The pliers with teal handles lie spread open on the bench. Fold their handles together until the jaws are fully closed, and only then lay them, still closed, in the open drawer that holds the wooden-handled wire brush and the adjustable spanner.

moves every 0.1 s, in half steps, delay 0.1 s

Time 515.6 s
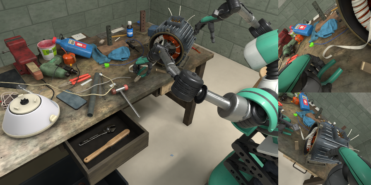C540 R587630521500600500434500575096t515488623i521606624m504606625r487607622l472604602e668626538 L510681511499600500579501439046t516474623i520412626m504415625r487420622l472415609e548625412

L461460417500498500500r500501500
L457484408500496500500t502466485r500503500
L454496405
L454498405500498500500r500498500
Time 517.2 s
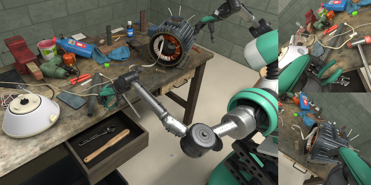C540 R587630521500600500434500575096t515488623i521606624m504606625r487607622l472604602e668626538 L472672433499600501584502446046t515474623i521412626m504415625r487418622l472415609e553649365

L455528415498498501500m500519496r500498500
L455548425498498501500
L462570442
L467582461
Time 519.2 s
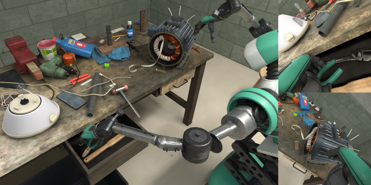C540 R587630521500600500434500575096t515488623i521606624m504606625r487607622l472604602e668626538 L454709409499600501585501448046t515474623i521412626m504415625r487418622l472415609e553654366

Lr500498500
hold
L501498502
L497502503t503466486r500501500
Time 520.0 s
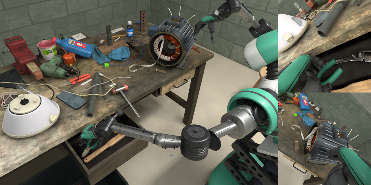C540 R587630521500600500434500575096t515488623i521606624m504606625r487607622l472604602e668626538 L452710410499600501585501448046t515474623i521412626m504415625r487419622l472415609e551652368

L495506503e496502507
L495506503r500501500
L497504505r500504500
L499506504
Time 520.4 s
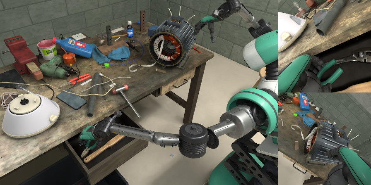C540 R587630521500600500434500575096t515488623i521606624m504606625r487607622l472604602e668627538 L451712410499600501585501448046t515474623i521412626m504415625r487418622l472415609e550652370

L499508502r500498500
L497508503499502502500
L499508502499504502500
L499506502500506500500r500502500
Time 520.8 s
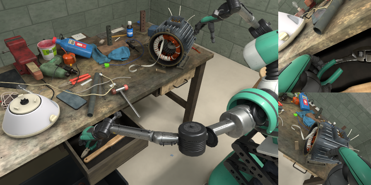C540 R587630521500600500434500575096t515488623i521606624m504606625r487607622l472604602e668627538 L451715411498600500585501447046t515474623i521412626m504415625r487417622l472415609e550651371

L499506502500506500500r500505499
L499506502500506500500
L498508501500506500500r500498500
L498508501500506500500
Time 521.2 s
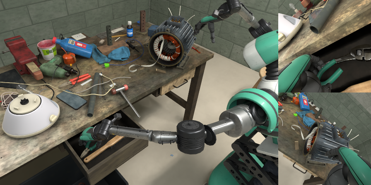C540 R587630521500600500434500575096t515488623i521606624m504606625r487607622l472604602e668627538 L450717411499600500582501443046t515474623i521412626m504415625r487420621l472415609e548651373

L500506500501506502500
L500506500501506502500
L502508499r500503500
L501506502
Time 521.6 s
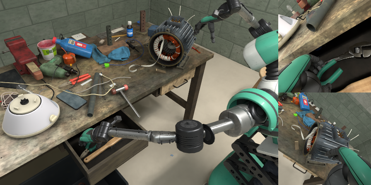C540 R587630521500600500434500575096t515488623i521606624m504606625r487607622l472604602e668627538 L450719411499600500580501440046t515474623i521412626m504415625r487417622l472415609e548652374

L500506500
L500504500r500497500
L501504498
L502506499
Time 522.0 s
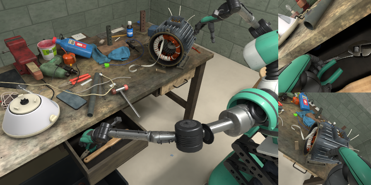C540 R587630521500600500434500575096t515488623i521606624m504606625r487607622l472604602e668627538 L450721412499600500580501440046t515474623i521412626m504415625r487417622l472415609e548652375

L500506500r500503500
L500504500r501506500
L499504498
L502506499t504465486r500497500
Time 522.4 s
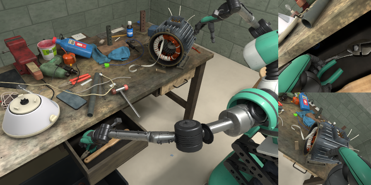C540 R587630521500600500434500575096t515488623i521606624m504606625r487607622l472604602e668627538 L450722412498600501580502440046t515474623i520412626m504415625r488420622l472415609e547653375

L502510499
L500498500
Lr500502500
Lr500506499
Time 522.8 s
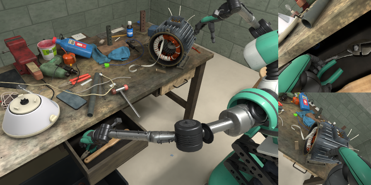C540 R587630521500600500434500575096t515488623i521606624m504606625r487607622l472604602e668627538 L450722412498600500580501440046t515474624i520412626m504415625r487417622l472415609e547653375

hold
Lr500498500
hold
Lt501481495i500510500m500510499r500498500
Lt500501500i500501500m500501500r500502500
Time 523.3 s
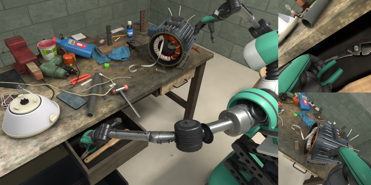C540 R587630521500600500434500575096t515488623i521606624m504606625r487607622l472604602e668627538 L450722412499600500580501440046t515474624i520412626m504415625r487418621l472415609e547653375

L500500500i500499500m500499500r500502500l500499500
L498500501t500501500i500498500m500498500r500500499l500498500
Lt500501500i500497500m500498500r500498500l501499500
Lt500501500i500497500m500497500r500497500l500497500
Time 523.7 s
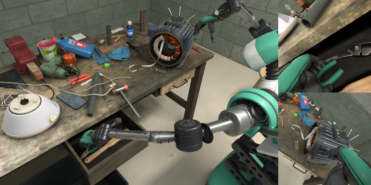C540 R587630521500600500434500575096t515488623i521606624m504606625r487607622l472604602e668627538 L450722412499600500580501440050t515477624i520411626m504413625r487419621l472414609e547653376

L499498502t500501499i500497500m500498500l500499500
L499496502m500499500l500501500
L500490500t500501499m500502500l499500500
L500480500m500504500l500502500
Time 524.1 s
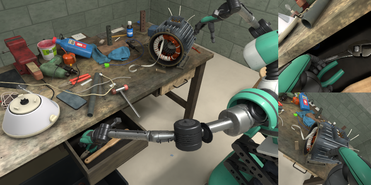C540 R587630521500600500434500575096t515488623i521606624m504606625r487607622l472604602e668627538 L450722412499600500580501440054t515479623i520408626m504411625r487417621l472412609e547653376

L501474498t500502501m500505500
L503474497499496498500t500508501
L505480497499492498500t500510501i500500499
L505484495499490498500
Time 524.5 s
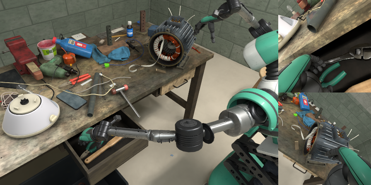C540 R587630521500600500434500575096t515488623i521606624m504606625r487607622l472604602e668627538 L450717412499600500580501441055t515481624i521408626m504416625r487417621l472415609e548651375

L507486494499488498500i500502499
L505486495499488498500i500503499
L507486494499490498500i500504500
L508480492499494498500i500504500
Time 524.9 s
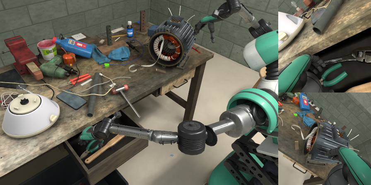C540 R587630521500600500434500575096t515488623i521606624m504606625r487607622l472604602e668627538 L451714411500600500585500448061t515489624i521410625m504416625r487417621l472415609e549651372

L511464489i500504500
L517446485500502500500i500504500
L521428484500504500500i501503500
L523414484500506500500
